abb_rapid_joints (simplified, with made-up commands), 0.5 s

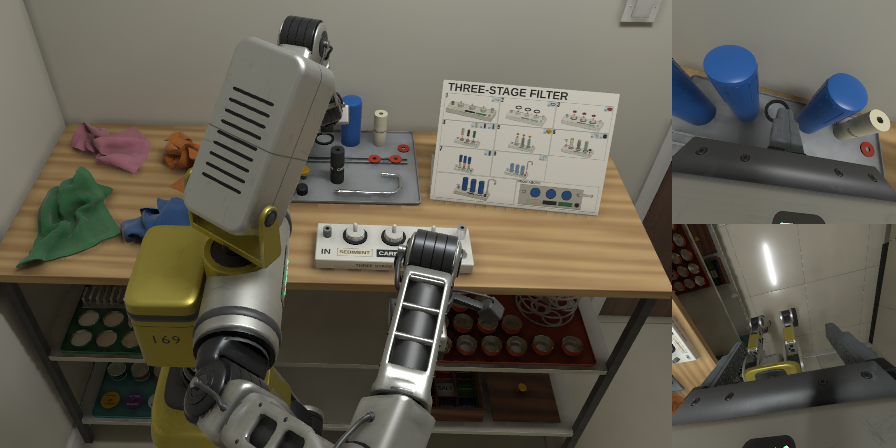R joints 132 44 -94 117 -52 98 -105, 309 -144 1169, 0 0 -100, 0 -100 0, 110. L joints -20 131 -64 102 35 -27 -20, 158 756 959, -3 77 -64, 100 4 0, 0. Torso joints 420. Base. Camera 193 -676 1938, 0 72 -69, 100 1 1
T_ROB_R: MoveAbsJ [131.8,43.8,-94.3,117.3,-51.7,97.9,-104.9], v10, fine, tool0;
T_ROB_R: g_MoveTo 110.0;
T_ROB_L: MoveAbsJ [-19.6,131.2,-63.9,102.0,35.1,-26.5,-20.1], v10, fine, tool0;
T_ROB_L: g_MoveTo 0.0;
Set_torso [420.1];
Set_base [0.0,0.0,0.0];

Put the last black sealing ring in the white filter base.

T_ROB_L: MoveAbsJ [-24.6,118.5,-58.7,89.7,33.7,-27.5,-22.4], v150, fine, tool0;
